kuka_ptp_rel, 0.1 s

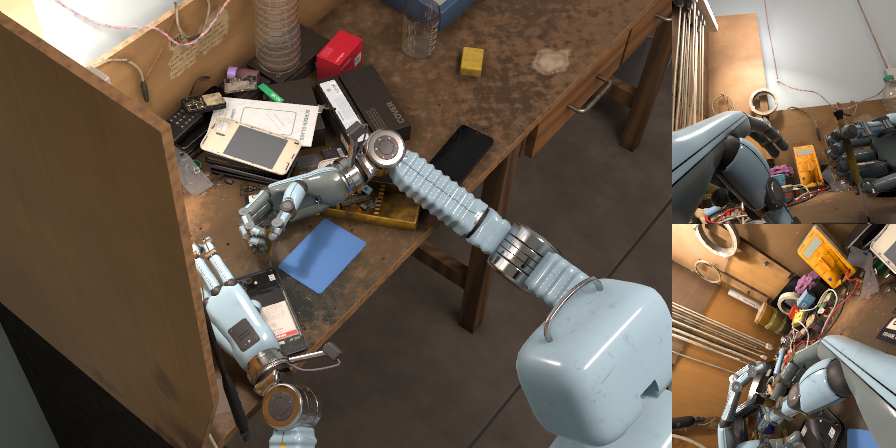R joints 90 37 -11 52 109 -71 44, 785 -2 857, -51 85 11, 80 52 -30, 4, tips 18 76 127, 24 94 124, 7 100 128, -11 108 123, -28 111 106. L joints 63 50 -22 109 0 -35 81, 791 80 822, 59 -55 -59, -73 -6 -68, 108, tips 15 -30 126, 25 -155 128, 6 -155 127, -9 -63 72, -21 -61 62. Torso joints 70. Camera 79 683 2145, 39 -47 -79, -77 -64 0

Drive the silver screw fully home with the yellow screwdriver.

R: PTP_REL {A1 -3.06, A2 1.37, A3 -0.41, A4 6.90, A5 -2.81, A6 5.07, A7 5.50}
R: GRIP(0.0)
